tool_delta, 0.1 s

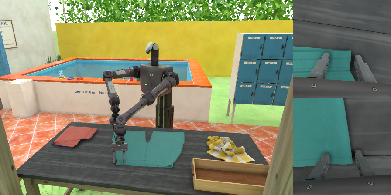R -280 884 1594, 1 100 -1, -100 1 9, 50. L -201 880 1146, -4 88 -47, -100 0 9, 50. Base. Camera 898, 0 34 94, 100 1 0

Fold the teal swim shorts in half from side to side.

R500499503499500500490 L497497503500498500490 B500500500
